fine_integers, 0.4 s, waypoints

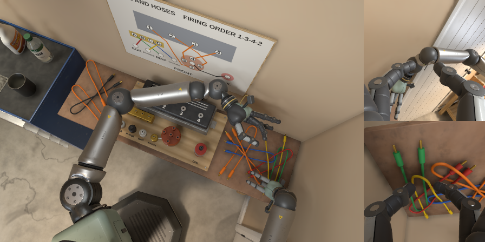R 742 -99 83, 22 17 -96, -58 82 2, 26, tips 0 -23 145, 23 102 129, 0 21 147, -23 103 129. L 690 92 438, 9 -99 4, -92 -7 38, 26, tips 0 23 145, 23 -103 129, 0 -21 147, -23 -102 129. Base. Camera 361 48 1309, 14 26 -96, 87 -50 0
74218,-9867,8293,-8658,27398,1441,2635,0,-2258,14493,2303,10250,12903,0,2147,14669,-2303,10250,12903,69033,9187,43757,13877,-8359,10005,2631,0,2316,14470,2303,-10291,12886,0,-2086,14678,-2303,-10245,12937,0,0,0

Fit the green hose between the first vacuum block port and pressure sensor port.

72100,-11368,4045,-8195,27189,1563,909,0,-1212,14223,2303,9982,13158,0,515,14160,-2303,9982,13158,68981,9013,43824,13887,-8362,10003,2622,0,2326,14474,2303,-10230,12941,0,-2059,14688,-2303,-10231,12865,2,7,-2
